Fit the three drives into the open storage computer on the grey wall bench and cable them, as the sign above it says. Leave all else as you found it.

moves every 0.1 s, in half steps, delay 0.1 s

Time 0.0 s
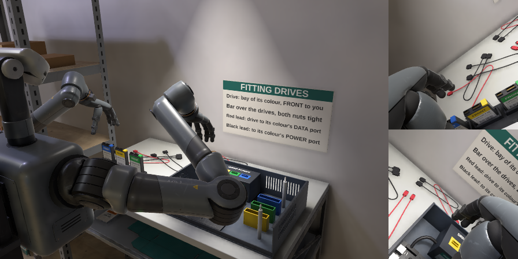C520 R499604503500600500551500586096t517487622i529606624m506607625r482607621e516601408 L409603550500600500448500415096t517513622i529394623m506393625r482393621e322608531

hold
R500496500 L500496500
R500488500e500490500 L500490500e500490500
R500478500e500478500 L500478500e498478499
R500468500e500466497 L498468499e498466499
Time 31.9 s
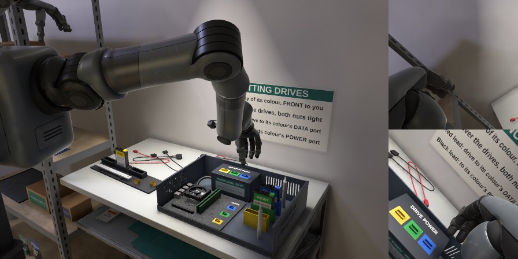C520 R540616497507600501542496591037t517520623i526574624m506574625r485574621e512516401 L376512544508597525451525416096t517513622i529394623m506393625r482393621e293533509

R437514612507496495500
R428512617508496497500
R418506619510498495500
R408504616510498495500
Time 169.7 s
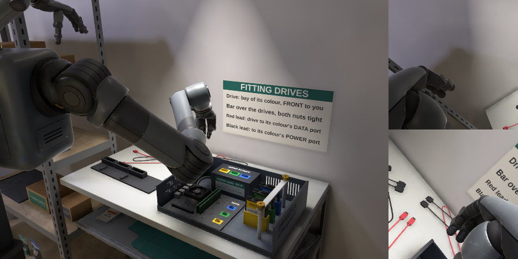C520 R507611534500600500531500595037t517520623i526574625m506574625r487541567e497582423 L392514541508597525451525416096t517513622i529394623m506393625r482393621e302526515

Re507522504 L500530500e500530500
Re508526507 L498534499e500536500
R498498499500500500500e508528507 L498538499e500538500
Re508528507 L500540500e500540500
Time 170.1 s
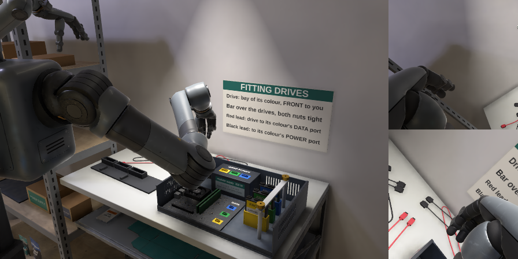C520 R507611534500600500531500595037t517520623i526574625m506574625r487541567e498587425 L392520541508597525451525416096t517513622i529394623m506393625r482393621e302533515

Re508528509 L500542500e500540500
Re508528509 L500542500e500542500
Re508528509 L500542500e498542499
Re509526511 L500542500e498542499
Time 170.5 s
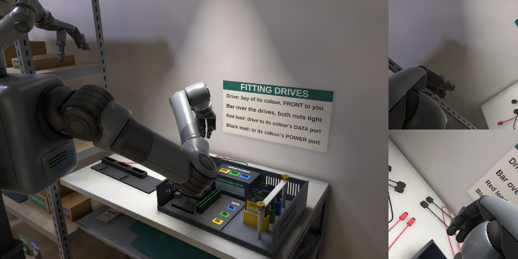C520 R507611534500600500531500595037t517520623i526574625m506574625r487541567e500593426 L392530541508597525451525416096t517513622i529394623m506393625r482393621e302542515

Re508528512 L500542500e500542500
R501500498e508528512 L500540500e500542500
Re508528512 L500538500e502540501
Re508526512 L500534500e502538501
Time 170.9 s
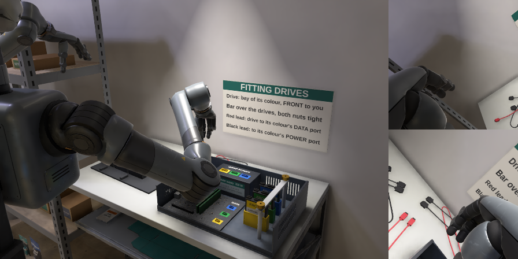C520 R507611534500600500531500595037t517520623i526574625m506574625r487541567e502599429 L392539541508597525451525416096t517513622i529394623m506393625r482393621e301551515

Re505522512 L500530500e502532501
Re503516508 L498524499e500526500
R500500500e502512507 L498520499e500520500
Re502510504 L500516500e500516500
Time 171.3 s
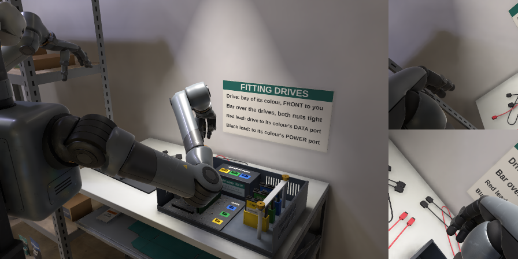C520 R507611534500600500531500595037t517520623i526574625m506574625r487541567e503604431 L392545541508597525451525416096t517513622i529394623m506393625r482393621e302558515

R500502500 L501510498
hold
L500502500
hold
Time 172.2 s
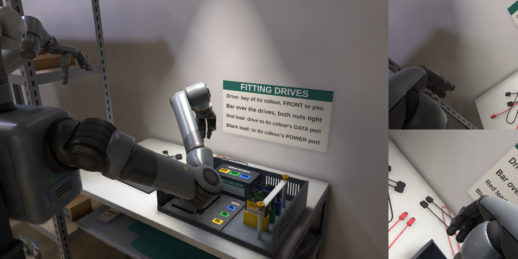C520 R507611534500600500531500595037t517520623i526574625m506574625r487541567e503605432 L392548541508597525451525416096t517513622i529394623m506393625r482393621e301560515

R496502505 L496502505 B512500548
B511500547
R496500502 B508500535
B504500515
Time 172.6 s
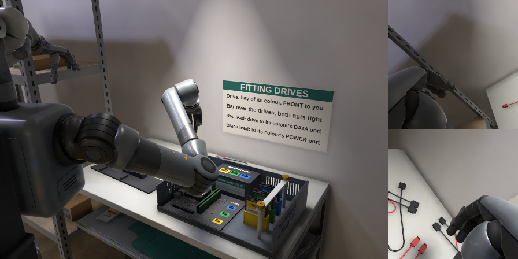C520 R492611553500600500519500598037t517520623i526574625m506574625r487541567e501605451 L377548546505597525462525411096t517513622i529394623m506393625r482393621e291560508

R507496492 L507496492500500500500
L507498495
hold
hold
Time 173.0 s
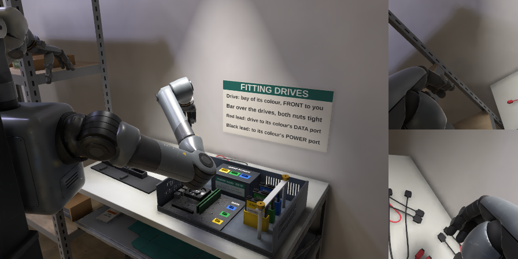C520 R489611556500600500516500599037t517520623i526574625m506574625r487541567e500605455 L375548546504597525464525410096t517513622i529394623m506393625r482393621e289560507

hold
R498500499
hold
hold
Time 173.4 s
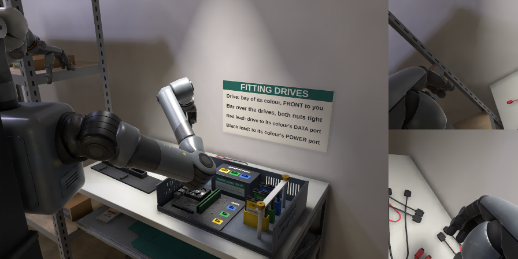C520 R489611556500600500516500599037t517520623i526574625m506574625r487541567e500605454 L375548546504597525464525410096t517513622i529394623m506393625r482393621e289560507

L500500500
hold
Rt499496501i500505501m500496498
Rt499487502i501515502m500483488
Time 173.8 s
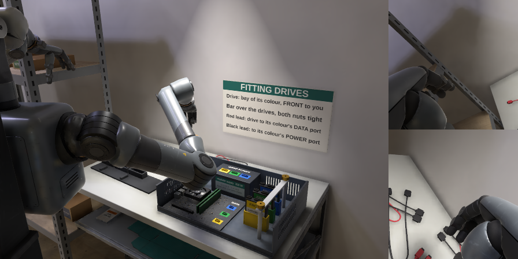C520 R489611556500600500516500599037t517520623i526574625m506574625r487541567e500605454 L375548546504597525464525410096t517513622i529394623m506393625r482393621e289560507

Rt500476500i503525500m500471468
Rt500473498i502525498m500476459
Rt501479497i502517497m500488465
Rm500498481
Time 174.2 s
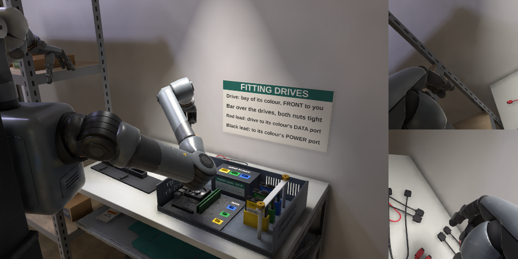C520 R489611556500600500516500599062t516494624i529601625m506545588r487541567e500605455 L375548546504597525464525410096t517513622i529394623m506393625r482393621e289560507

Rm500500492
hold
R501500498
hold
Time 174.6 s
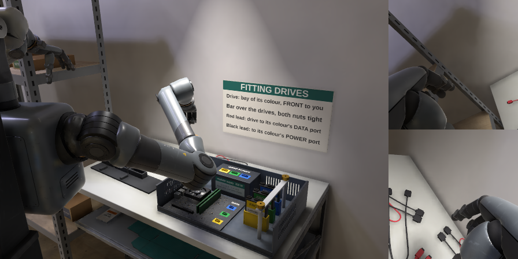C520 R489611556500600500516500599071t517487622i529605624m506544575r487541567e500605454 L375548546504597525464525410096t517513622i529394623m506393625r482393621e289560507

R507500501502504501500t500511502i500496501
R523500501503516503500t500516501i499490501
R538500501505528504500t500517497i499488501
R547502501503534505500t500512492i499490499
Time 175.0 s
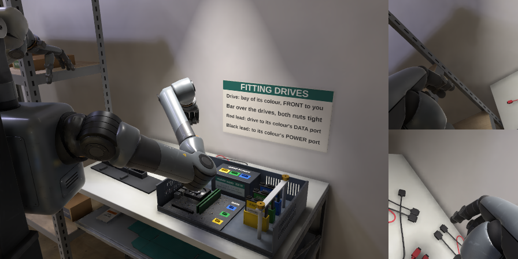C520 R493611556499600501524499597055t517499623i528597626m506544575r487541567e500606454 L375548546504597525464525410096t517513622i529394623m506393625r482393621e289560507

R550502503505536507500t500512486i499491494
R551500505506536505500t500511488i499489488
R551500505506536505500t500511492i500488485
R550502503506538505500t500510496i500490489
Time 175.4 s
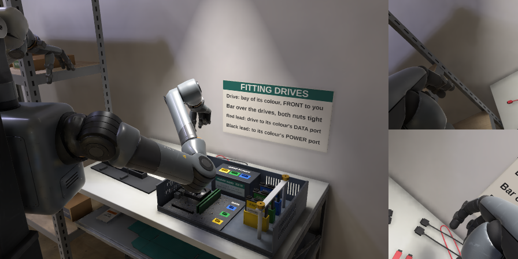C520 R504611557495600506549497587031t517515610i527582617m506544575r487541567e500606453 L375548546504597525464525410096t517513622i529394623m506393625r482393621e289560507

R551502502506538505500t500510499i499490495
R551500502506536505500t500512500i499490499
R551500502506536505500t500509500i499488500
R551502502506538505500t500505500i500495500
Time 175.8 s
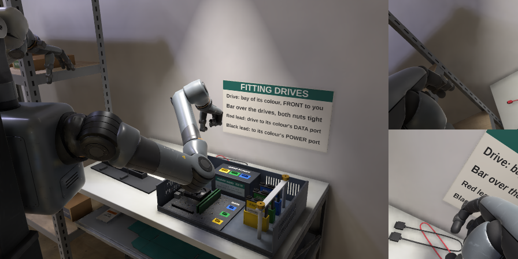C520 R515611558493599512571496570012t517527608i526569609m506544575r487541567e499607454 L375548546504597525464525410096t517513622i529394623m506393625r482393621e289560507

R550502503506538505500t500502500i500495500
R550502503506536505500t500493499i500497499
R551500502506536505500t500494500i500498500
R551500502505538507500t500501500i500498500
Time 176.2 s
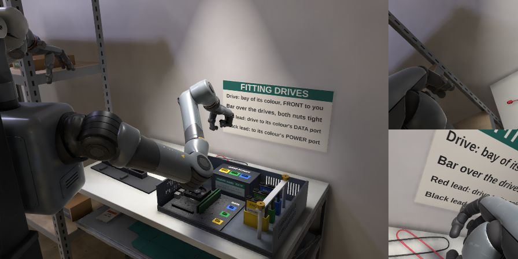C520 R526612559493598519588497548009t518528608i525563609m506544575r487541567e498607457 L375548546504597525464525410096t517513622i529394623m506393625r482393621e289560507

R550500503503538505500t500503500
R550502503505538504500t500504500
R550504503506536505500t500502498i500496498
R550508503506536505500t501508497i500492496m500500497r500500497
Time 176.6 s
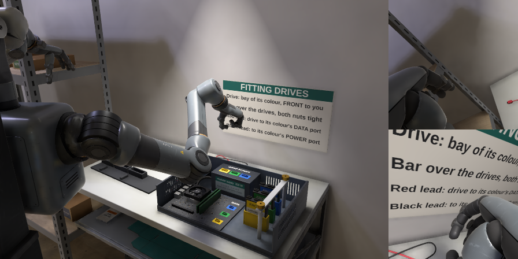C520 R537612559495597524598500521006t518530608i525561609m506544575r487541567e497605462 L375548546504597525464525410096t517513622i529394623m506393625r482393621e289560507

R551520502506538505500t500501500i500501500m500499500r500499500
R551542502506538505500m500500501r500500501e494492516
R549566505505536504500
R543586505505532504500
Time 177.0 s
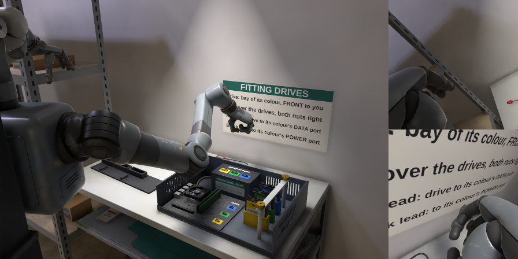C520 R548619560497596529600505493003t518532607i525560608m506544575r487540567e495603467 L375548546504597525464525410096t517513622i529394623m506393625r482393621e289560507

R535598509505526504500
R525600514504518501500
R514594517503512500500
R504578517
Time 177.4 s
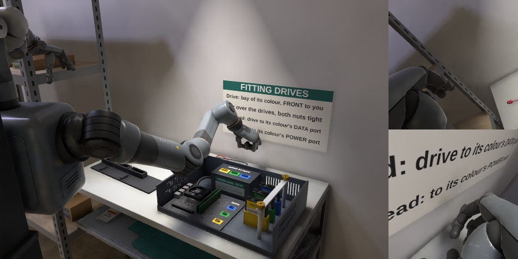C520 R555639562500595532597508476005t518531608i525561609m506544575r487541567e491604471 L375548546504597525464525410096t517513622i529394623m506393625r482393621e289560507

R498552514
R496526507500500500500
hold
hold
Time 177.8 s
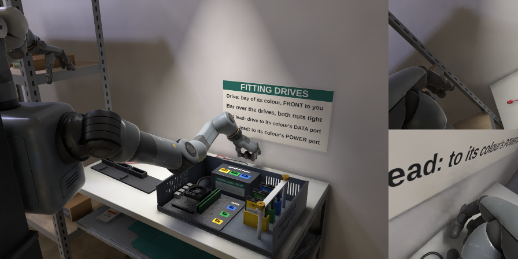C520 R555649565501595532596508475005t518531608i525561609m506544575r487541567e488604476 L375548546504597525464525410096t517513622i529394623m506393625r482393621e289560507

hold
hold
R501518514500502500500
R502536525500506500500
R499542526
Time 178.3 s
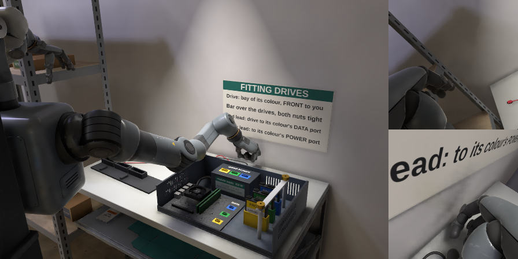C520 R556652566501595532596508474005t518531608i525561609m506544575r487541567e487603477 L375548546504597525464525410096t517513622i529394623m506393625r482393621e289560507

R498536517501504498500
R501530508
R502522501
R501512498
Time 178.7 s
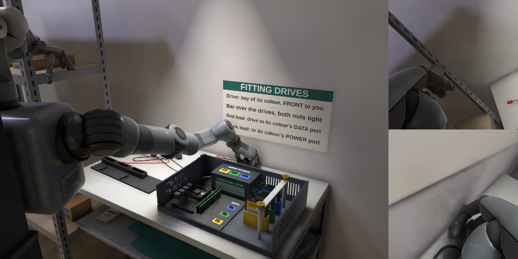C520 R556659570502595533596508471005t518531608i525561609m506544575r487541567e480596488 L375548546504597525464525410096t517513622i529394623m506393625r482393621e289560507

R501504498
hold
hold
R500504500t499500500e503504497
R500506500
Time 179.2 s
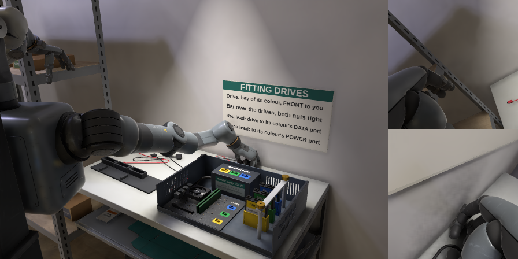C520 R556660570502594533596508471005t518531607i525561609m506544575r487541567e478594489 L375548546504597525464525410096t517513622i529394623m506393625r482393621e289560507

R499506502
Rt499501501
hold
Ri500500501
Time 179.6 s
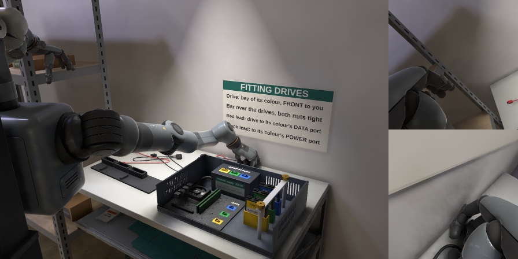C520 R556660570502594533596507471004t517532607i525561608m506544575r487541567e478593490 L374548546504597525464525410096t517513622i529394623m506393625r482393621e289560507

Rt501502501i500498501
Rt501504500i500495500
hold
Rt500503500i500495500
Ri500495500
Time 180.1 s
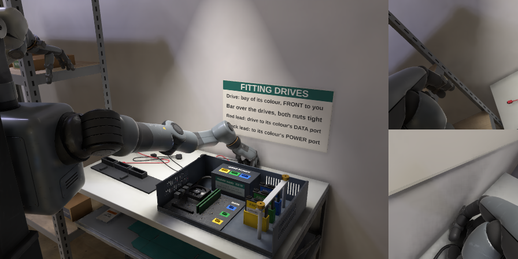C520 R556660570502594533596508472000t518536607i525557609m506544575r487541567e478593490 L375548546504597525464525410096t517513622i529394623m506393625r482393621e289560507

Rt500502501
Rt500502501i500495500
Rt499503501i499495500
hold
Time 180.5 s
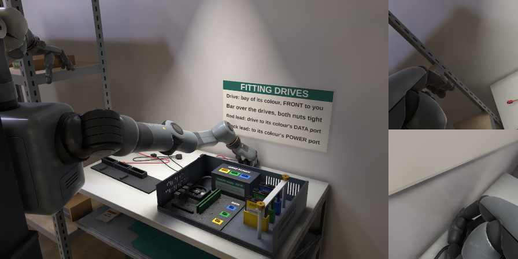C520 R556660570502594533596508472000t518538607i524552609m506544575r487541567e478593490 L374548546504597525464525410096t517513622i529394623m506393625r482393621e289560507

Rt499501500i500498499
R500508497t500502499i500497498m500500499r500500499
Rt500504498i500495497m500500497r500500497
hold
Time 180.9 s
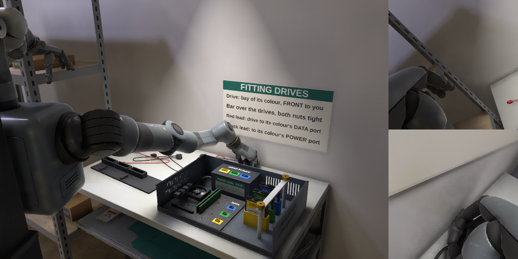C520 R556660570502594533596508471000t518538607i524551609m506544575r487541567e478593490 L374548546504597525464525410096t517513622i529394623m506393625r482393621e289560507

Rm500500497r500500497
R498506499m500500497r500500497
R497502500m500500497r500500497
R497490500m500500497r500500497e514518481
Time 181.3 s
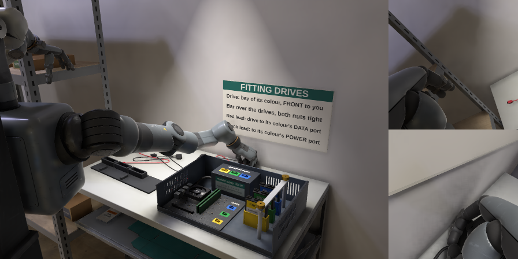C520 R556660570502594533596508471000t518538607i524551609m506544571r487541563e478594490 L375548546504597525464525410096t517513622i529394623m506393625r482393621e289560507

R494474500500498500500m500500497r500500497e518526473
R492460501500496500500t500503498i500496497m500500497e519526472
R486446501500496500500t500502499i500497498r500501499
R480436504498494499500m500499500
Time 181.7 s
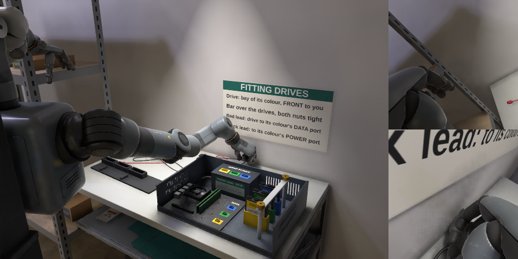C520 R554654570502595533596508473000t518537607i524551609m506544567r487541559e481598485 L375548546504597525464525410096t517513622i529394623m506393625r482393621e289560507

R472426505498492499500m500500501r500501501
R465420507496488499500
R457416507496486499500t500503499m500500501r500500501
R450416509496482499500i500496498
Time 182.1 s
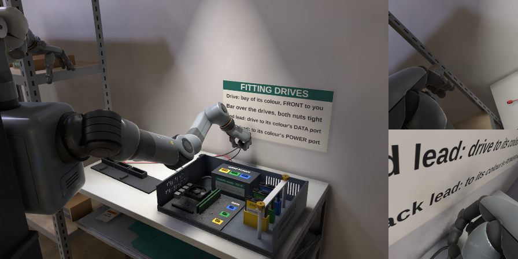C520 R546635572500595531598506481000t518537607i524551609m506544568r487542560e485602480 L375548546504597525464525410096t517513622i529394623m506393625r482393621e289560507

R440422509494480498500t500504498i500496497m500500499r500500499
R433426511495478496500
R426436513495474496500m500500498r500500498
R421442511493472496500
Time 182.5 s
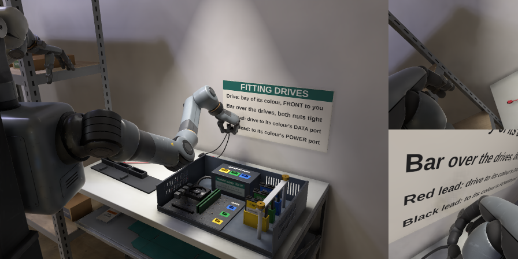C520 R534621574499596528600503495000t518537607i524551609m506544567r487542559e485603479 L375548546504597525464525410096t517513622i529394623m506393625r482393621e289560507

R420448510493472496500i500495497e499496504
R424452511493472496500r500501499
R433462508494474498500m500501499
R441468507494478498500i500496498
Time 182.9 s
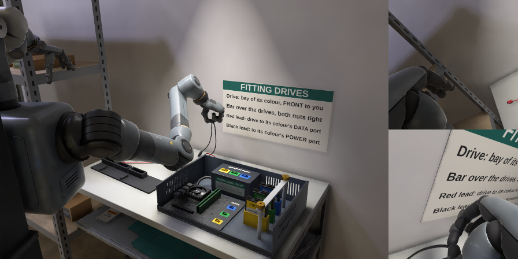C520 R517610576497597522599500516000t518537607i524551609m506544566r487542558e484602480 L375548546504597525464525410096t517513622i529394623m506393625r482393621e289560507

R452476506496484499500t500502499i500497498m500500501r500499501
R464480506496488499500m500499502r500499502
R476486503498490499500
R486492501500494500500m500500502r500500502
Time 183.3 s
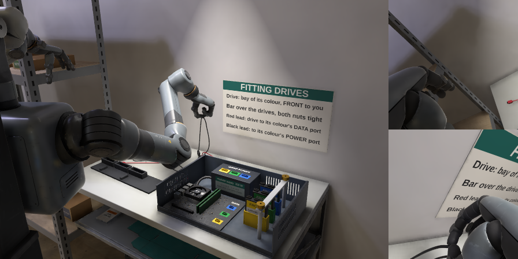C520 R508605577496598519596499527000t518537607i524551609m506544567r487542559e482602482 L375548546504597525464525410096t517513622i529394623m506393625r482393621e289560507

R494496500
R499498502
R500500500
hold
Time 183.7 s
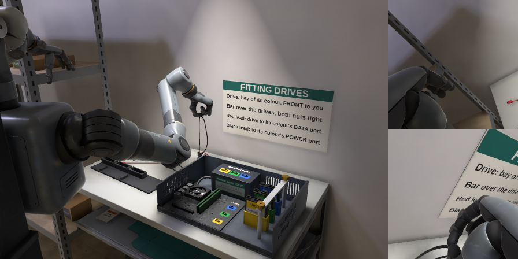C520 R507604577495598519596499529000t518537607i524551609m506544568r487542561e482602482 L375548546504597525464525410096t517513622i529394623m506393625r482393621e289560507

hold
hold
hold
hold
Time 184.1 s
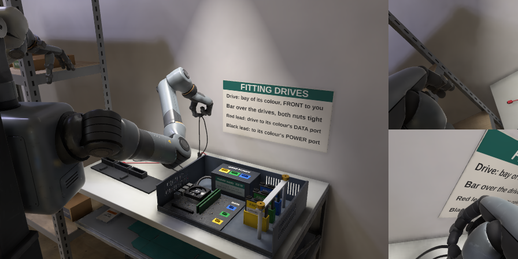C520 R507604577495598519596499529000t518537607i524551609m506544568r487542561e482602482 L375548546504597525464525410096t517513622i529394623m506393625r482393621e289560507

hold
hold
R500494500 L500494500
R500480500e503480500 L500480500e500482500
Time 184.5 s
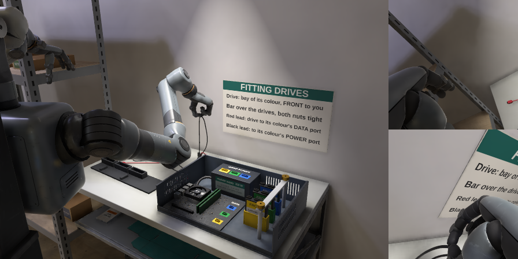C520 R507604577495598519596499528000t518537607i524551609m506544568r487542561e482602482 L375548546504597525464525410096t517513622i529394623m506393625r482393621e289560507

R500462500e503462500 L500464500e500464500
R500450500e502452501 L498450499e502454501
R498448499e500454503 L500446497e503452503
R498454499e499458502 L501454498e502456501
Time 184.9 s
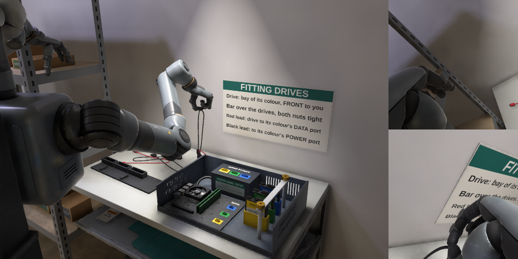C520 R507596577495598519596499528000t518537607i524551609m506544568r487542561e482595482 L375539546504597525464525410096t517513622i529394623m506393625r482393621e289553507

R500458500e500458500 L500460500e500460500
R500462500e500460500 L500462500e498460499
R500462500e500460500 L500462500e498460499
R498470499e500464497 L498470499e495466496
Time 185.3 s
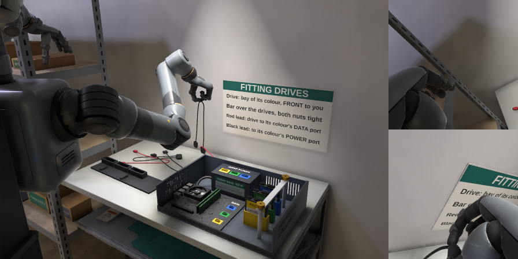C520 R507587577495598519596499528000t518537607i524551609m506544568r487542561e482586483 L375530546504597525464525410096t517513622i529394623m506393625r482393621e289544507

hold
L500498500
hold
R502498501
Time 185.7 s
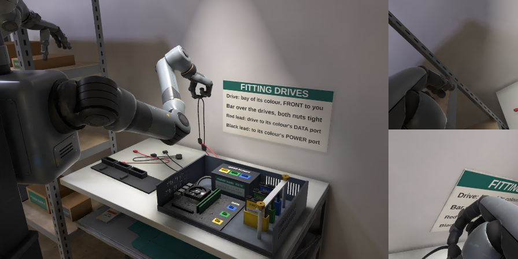C520 R506584577495598519596499528000t518537607i524551609m506544568r487542561e482581482 L375527546504597525464525410096t517513622i529394623m506393625r482393621e289540507

hold
hold
hold
hold
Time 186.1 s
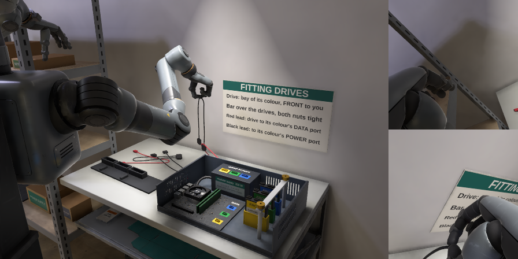C520 R507584577495598519596499528000t518537607i524551609m506544568r487542561e482581482 L375527546504597525464525410096t517513622i529394623m506393625r482393621e289540507

hold
hold
hold
hold
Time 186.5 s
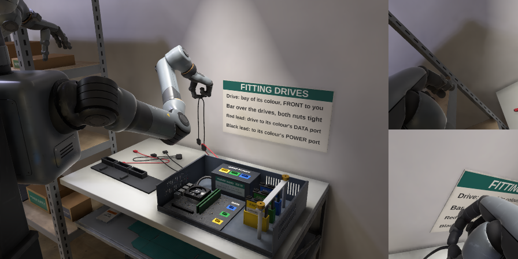C520 R507584577495598519596499528000t518537607i524551609m506544568r487542561e482581482 L375527546504597525464525410096t517513622i529394623m506393625r482393621e289540507

hold
hold
R496500502
R490502502
R483502504
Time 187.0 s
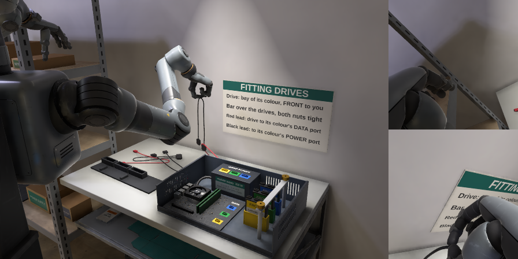C520 R506584578495598519596499528000t518537607i524551609m506544568r487542561e482581482 L375527546504597525464525410096t517513622i529394623m506393625r482393621e289540507

R480504504
R479508506
R476514506
R476520506
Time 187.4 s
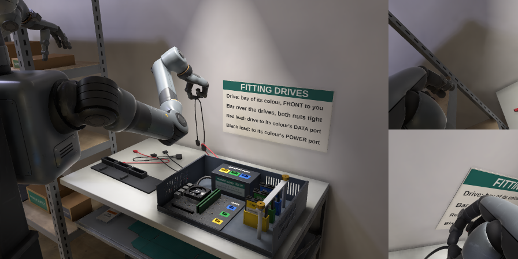C520 R502586579495598519596499529000t518537607i524551609m506544568r487542561e481582483 L375527546504597525464525410096t517513622i529394623m506393625r482393621e289540507

R476526506
R482530506
R486534507
R493536508
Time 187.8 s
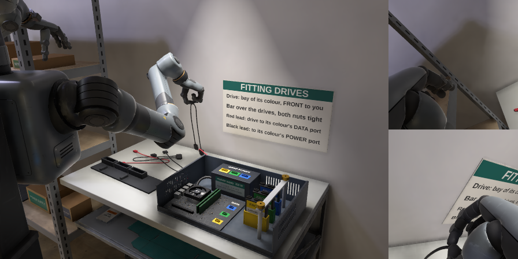C520 R497592580495598519596499528000t518537607i524551609m506544568r487542561e478584483 L375527546504597525464525410096t517513622i529394623m506393625r482393621e289540507

R501540508
R506540511
R509538513
R511536515
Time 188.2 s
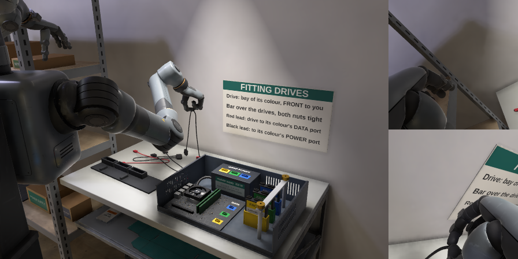C520 R498600582495598519596499528000t518537607i524551609m506544568r487542561e477587482 L375527546504597525464525410096t517513622i529394623m506393625r482393621e289540507

R513534516
R513528519
R513524519
R511520515
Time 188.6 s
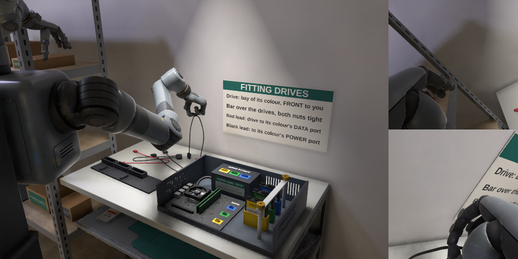C520 R501607586495598519596499529000t518537607i524551609m506544568r487542561e476586483 L375527546504597525464525410096t517513622i529394623m506393625r482393621e289540507

R509516511
R506510508
R503508505
R502504504
